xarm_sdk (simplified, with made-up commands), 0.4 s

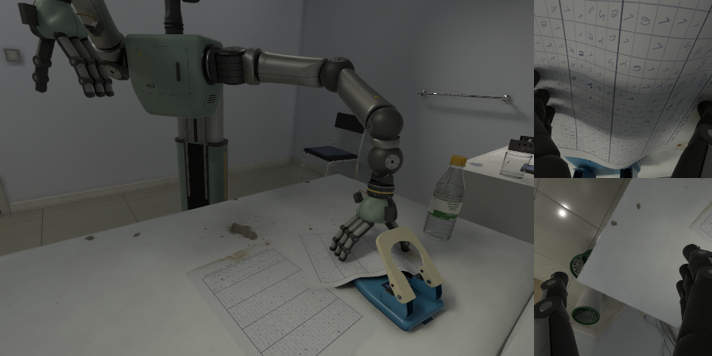R 554 78 1175, 0 0 -100, 0 100 0, 126, tips 0 -75 145, 23 74 147, 0 74 147, -23 74 147. L 372 728 816, 12 3 -99, -43 90 -2, 126, tips 0 93 133, 23 -91 136, 0 -88 138, -23 -88 138. Camera 997 614 1206, -91 -24 -34, -27 96 5
right.set_servo_cartesian([553.7, 78.1, 1174.7, -179.9, -0.1, 179.9])
right.set_gripper_position(850)
right.move_thumb(0.0, -75.3, 145.1)
right.move_index(23.0, 73.6, 146.7)
right.move_middle(0.0, 73.6, 146.7)
right.move_ring(-23.0, 73.6, 146.7)
left.set_servo_cartesian([371.8, 728.0, 815.6, -178.8, 6.9, -154.5])
left.set_gripper_position(850)
left.move_thumb(0.0, 93.5, 133.0)
left.move_index(23.0, -91.1, 135.7)
left.move_middle(0.0, -88.0, 137.7)
left.move_ring(-23.0, -87.6, 138.0)

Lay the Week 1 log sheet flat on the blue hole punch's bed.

right.set_servo_cartesian([554.4, 80.6, 1174.1, -179.8, -0.1, 180.0])
left.set_servo_cartesian([371.0, 728.1, 804.8, -177.5, 6.8, -154.4])
left.move_thumb(0.0, 105.9, 120.6)
left.move_index(23.0, -106.6, 123.6)
left.move_middle(0.0, -103.7, 127.3)
left.move_ring(-23.0, -101.5, 128.5)
